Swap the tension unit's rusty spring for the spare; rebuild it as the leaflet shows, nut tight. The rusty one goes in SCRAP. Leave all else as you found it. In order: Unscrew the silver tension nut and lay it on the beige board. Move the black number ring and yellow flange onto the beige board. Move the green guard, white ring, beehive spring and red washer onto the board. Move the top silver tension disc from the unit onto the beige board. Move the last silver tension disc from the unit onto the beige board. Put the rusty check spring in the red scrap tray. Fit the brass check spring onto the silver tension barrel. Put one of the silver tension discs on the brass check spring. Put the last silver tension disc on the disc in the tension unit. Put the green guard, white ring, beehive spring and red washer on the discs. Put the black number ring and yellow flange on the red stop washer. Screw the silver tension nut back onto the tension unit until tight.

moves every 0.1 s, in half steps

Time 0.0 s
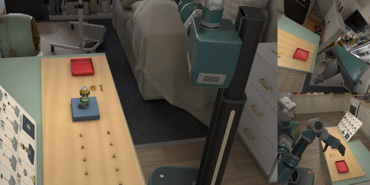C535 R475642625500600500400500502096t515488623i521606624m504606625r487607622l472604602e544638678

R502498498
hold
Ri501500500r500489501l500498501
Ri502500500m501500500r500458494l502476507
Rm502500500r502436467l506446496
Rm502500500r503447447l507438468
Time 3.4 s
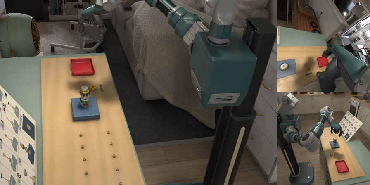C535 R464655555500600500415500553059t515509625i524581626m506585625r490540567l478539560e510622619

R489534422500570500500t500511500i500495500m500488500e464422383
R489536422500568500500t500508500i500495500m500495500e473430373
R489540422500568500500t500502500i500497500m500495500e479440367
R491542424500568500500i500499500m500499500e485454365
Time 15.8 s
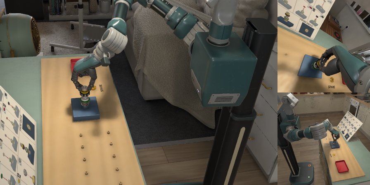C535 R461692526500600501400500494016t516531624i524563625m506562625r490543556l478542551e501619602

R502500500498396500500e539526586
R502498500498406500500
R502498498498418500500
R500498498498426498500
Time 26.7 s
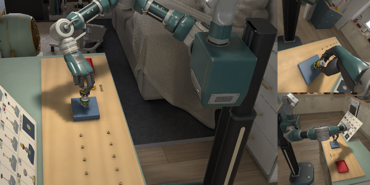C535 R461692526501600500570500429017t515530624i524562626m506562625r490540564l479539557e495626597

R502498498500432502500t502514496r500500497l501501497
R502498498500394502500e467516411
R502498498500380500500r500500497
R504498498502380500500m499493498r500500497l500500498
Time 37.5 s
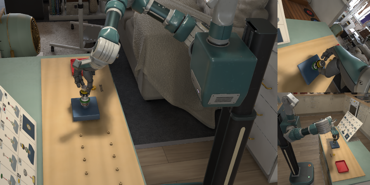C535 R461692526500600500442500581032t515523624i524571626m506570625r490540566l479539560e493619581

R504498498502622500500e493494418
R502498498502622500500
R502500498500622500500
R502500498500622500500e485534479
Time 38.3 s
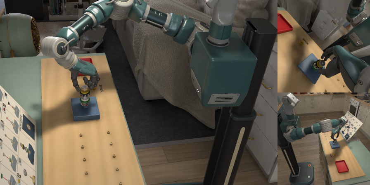C535 R461692525500600501592500539032t515523624i524571626m506570625r490540566l479539560e489627571

R502498500500622500500
R504498500500620502500t500503500i500496500m500497500e515490583
R504498500500620502500t500509500i500490500m500491500
R504498498498610502500t500505500i500494500m500495500
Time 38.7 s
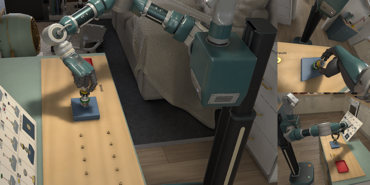C535 R461692526500600502588501453026t515526624i524567626m506567625r490540566l479539560e493624588

R502498498498568502500t500504500i500494500m500495500
R502498498498524500500t500499500i500494500m500495500
R502500496m500499500
Rt500503499i499498499m500499499
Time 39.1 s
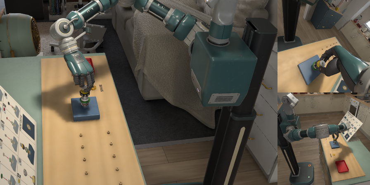C535 R461691526501600501570500429019t515527625i524561626m506562626r490540566l479539560e495623595

R502500500500500502500t501510497i499497498m500498498r500500499l500501498
Rt501515496i498495497m500495497r500500497l500500497
Rt501511497i499495498m500496498l501500497
R502498498500488500500t500509498r500500497l501500497
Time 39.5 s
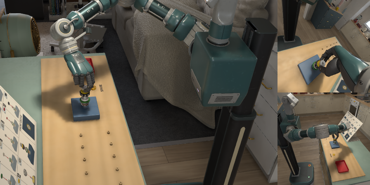C535 R461692526500600501570500429017t515530624i524562625m506563625r490540563l479539557e496623595

R502498498500448500500m500496499r500500497
R502500496500406500500i499494499m500495499l500500498
R502500496500386500500t501509498r500500497l500500498
R502500496500382500500t501511497i499493498m500494498l500500498
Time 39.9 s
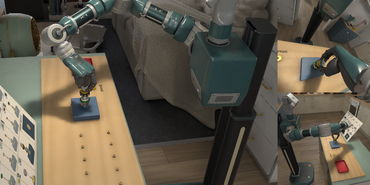C535 R461692526500600500598500478017t516530624i524562626m506562625r490540560l479539555e490627583

R502500498500382500500t500513497i499492498r500501497l500501498
R504500498500384500500i499492497l500501498e496496434
R504500498502384500500
R502500498502382500500r499501498l500501499
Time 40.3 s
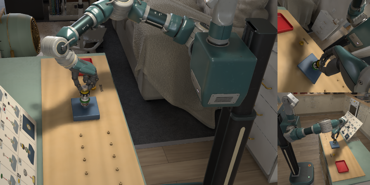C535 R461692526500600500581500559017t516530624i524561625m507562625r491541558l479540552e489627570

R502500498500382500500
R504500498500382500500e512470502
R504500498500382502500t500513496r500502499l500501499
R504500498500382502500e523452525
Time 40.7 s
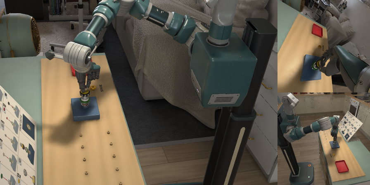C535 R461692526500600500508500600017t516530624i524562625m507562625r490542556l478541552e492621570

R504500498500382500500e527448537
R504498498500382500500
R504500498500384500500e517494585
R504500500500384500500
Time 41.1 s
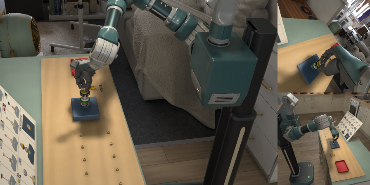C535 R461692526500600501429500571017t515530624i524562625m507562625r490543556l478542551e496614582

R504498500498384500500
R504498498498384500500
R504498498498386500500e534532609
R504500500498388500500
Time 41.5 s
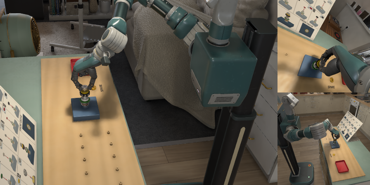C535 R461692526501600501400501493017t515530624i524561625m507563625r490543556l478542551e502618605

R502498500498400500500m499493497
R502498500498412500500
R502498498498422500500e516528541
R502494498496438500500
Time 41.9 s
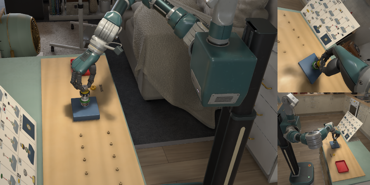C535 R461691526500600502426501432016t514531624i524561625m506563625r490543556l478542551e507625617

R500492498496454500500
R500494500498476500500
hold
R502498498
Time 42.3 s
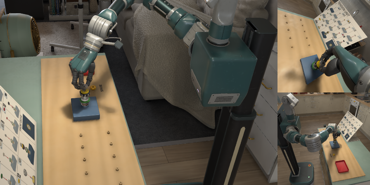C535 R461690526499600501442500418016t514530624i524561625m506563625r490543556l478542551e507628620

hold
R502494498
R502480498
R504464494
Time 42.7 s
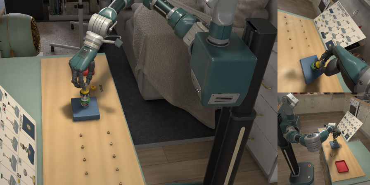C535 R461688526500600500442500419016t514530624i524561625m506563625r490543556l478542551e508628620

R517464475500502500500
R530472449500504500500e489466466
R543486424502506500500
R551498408502508500500
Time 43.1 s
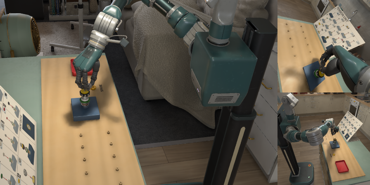C535 R467683514500600501439500421016t514530624i524561625m506563625r490543556l478542551e506621613

R556510400500508500500t502512496
R556516402500508500500e469470409
R556522404500510500500e474472403
R556526406498510500500e476482399
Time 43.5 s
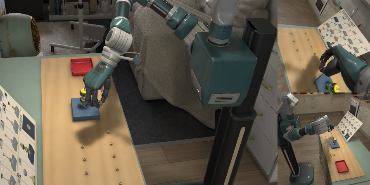C535 R478687493500600501434501425016t515530624i524561625m506563625r490543556l478542551e499614593

R554532406498508500500e476494395
R552538408500508500500
R549548414500508500500
R543554424500508500500
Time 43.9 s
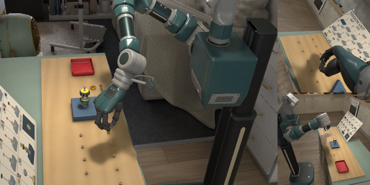C535 R489696474500600501430501429016t515530624i524561625m506563625r490543556l478542551e495614570

R534556441498508500500
R526552459498506500500
R515540479500504500500
R506528490
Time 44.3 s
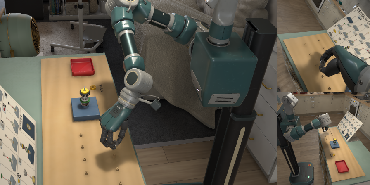C535 R493706467501600501427501432016t515530624i524561625m506563625r490543556l478542551e492621556

R504518496
R504510500
R502502500500502502500
hold
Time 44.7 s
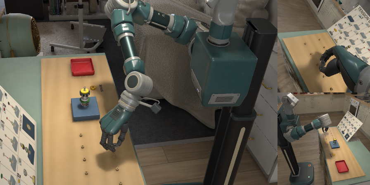C535 R493708466500600501426500433016t515530624i524561625m506563625r490543556l478542551e492622555

R502500498500500500500
R502500500
hold
hold
hold
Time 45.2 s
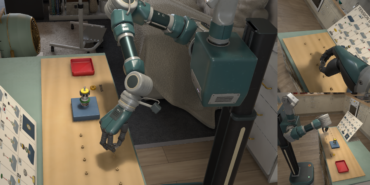C535 R493708467500600501426501432016t515530624i524561625m506563625r490543556l478542551e492622555

R502510498
R502522500
R502532500t503513497m500492497e496516492
R502530500t502509498i499495499m500494498
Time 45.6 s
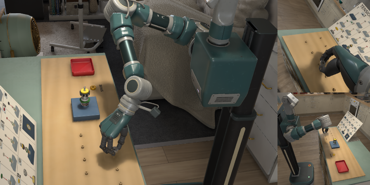C535 R493713467500600501426501432017t515530624i524561625m506562625r490543556l478542551e491625554

R502522498t500503499i499498499m500498499
R502514498t499500500i500501500m500501500
Rt499499500i500502500m500502500
Rt500499500i500502500m500502500
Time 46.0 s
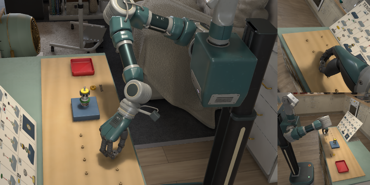C535 R493716466500600501426501432020t515528624i524563625m506564625r490543556l478542551e491627553

Rt500498500i500503500m500503500
Rt500495500i500507500m500506500r500499501l500499501
Rr500499502
Rt500497500r500498506l501498505
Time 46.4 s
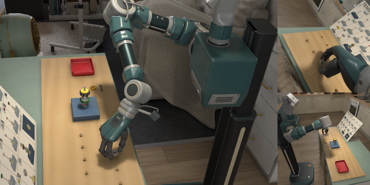C535 R493716466500600501426501432030t515524624i524569625m506570625r490542557l478541552e491627553

Rr500499504l501499503
R502498500l501499506
R502494500t500497500i499503500m500503500r500498503
R502480500t500492500i499508500m500507500r500498504l500499504
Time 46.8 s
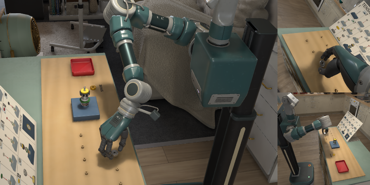C535 R493715466500600501426501432034t515522624i524571625m506572625r490540562l479539558e491626553

R500464502m500507500l500500502
R496438512i500505500r500500502l500500501
R487418526r500501501
R476416547r500501501
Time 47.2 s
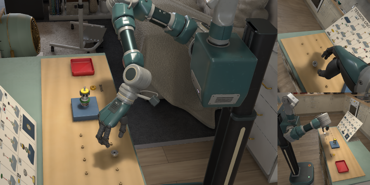C535 R491701470500600500426500432047t515516624i524578625m506578625r490540565l478539559e493619559

R468424565r500501501
R459438579e518468599
R455450584e520478603
R453462588e522494603
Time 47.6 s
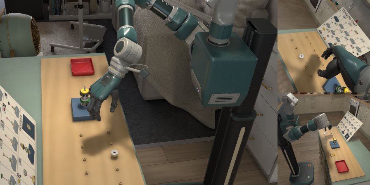C535 R482688488500600500426500432047t515516624i524578625m506578625r490540566l478539559e497612580

R453470590e524506603
R450478592e526514599
R450486594e526520595
R450494592e529524589
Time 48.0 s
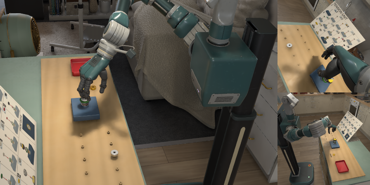C535 R471684508501600500426500432047t515516624i524578625m506578625r490540566l478539559e503614601

R453498588500500502500
R459506575
R468512561
R479514539
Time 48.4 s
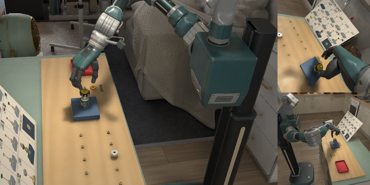C535 R462686524500600500426500432047t515516624i524578625m506578625r490540566l478539559e508621615

R489514522
R498512510
R500508502
hold
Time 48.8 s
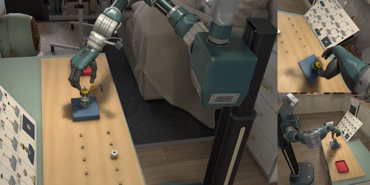C535 R461688526500600500426500432047t515516624i524578625m506578625r490540566l478539559e509623618

R502500498
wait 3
R502512498
R502526498
R504536498
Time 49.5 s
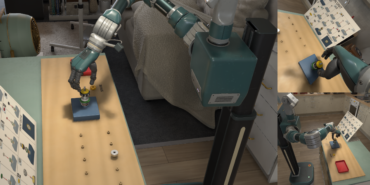C535 R461691526500600500426500432047t515516624i524578625m506578625r490540566l478539559e508624618

R504536498t500503500i500497500m500497500e492508496
R502526498t500505500i500495500m500495500e494506496
R502516498
Rt500504500i500495500m500495500
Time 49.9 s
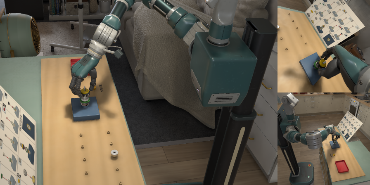C535 R461697526500600500426500432039t515519624i524573625m506574625r490540566l478539559e506626617

Rt500504500i500495500m500495500
Ri500495500m500495500
Rt500503500i500495500m500495500
Rt500504500i500501500m500501500
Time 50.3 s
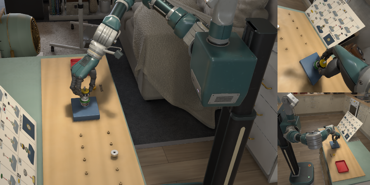C535 R461697526500600500426500432032t515523624i524570626m506570626r490540566l478539559e506626617

Rt500503499i500499499m500499499
Rt501507499i499497499m500497499r500500497l501500498
R502496498t501505499i499495499m500495499
R502482498m500495499r500500497l501500497
R502466498t500505499r500500497
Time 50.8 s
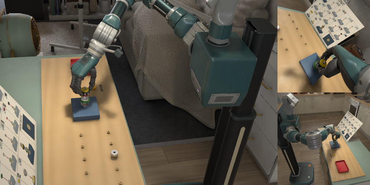C535 R461695526500600500426500432031t515523624i523569625m506569625r490540563l479539557e507625617

R502452498t500506499r500500497l500500498
R502444494r500500497l500500498
R505454472
R508470446r500501498l500501498e482472455
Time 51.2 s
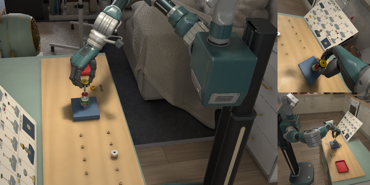C535 R461685522500600500426500432030t515523624i523569625m506569625r491540560l479539555e508621616

R509490418e469472431
R510504402e461478414
R510518396t499506499r499501499l500501499
R512524396500500500500
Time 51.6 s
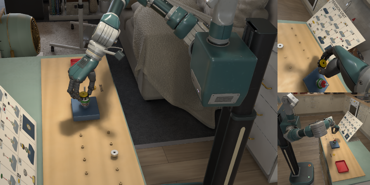C535 R463686502500600501426500432030t515523624i523569625m506569625r490541558l479541553e500616599

R512532400
R512540404
R509550412e473518409
R509556422
